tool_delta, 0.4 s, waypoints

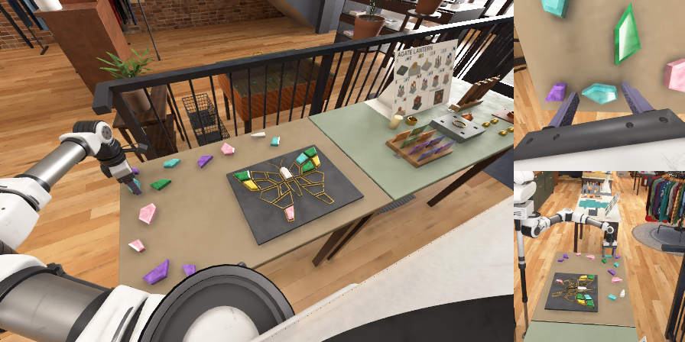R -435 554 412, 0 100 -1, 63 -1 -78, 78. Base. Camera 574, 0 76 65, 100 0 0

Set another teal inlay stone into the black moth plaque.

R500500500500500500469 B500500500
